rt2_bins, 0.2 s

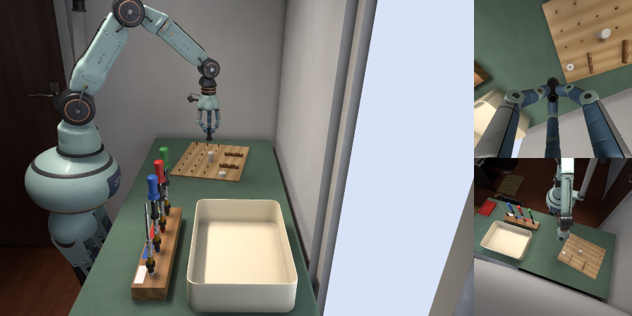R 452 160 252, 1 0 -100, 86 50 1, 12, tips 0 -13 146, 11 7 146, -14 8 146. Base. Camera 525 -1290 776, 3 91 -41, 100 -2 3

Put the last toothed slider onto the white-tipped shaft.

0 126 90 137 128 128 128 255 128 128 128 128 128 128 128 128 128 128 128 128
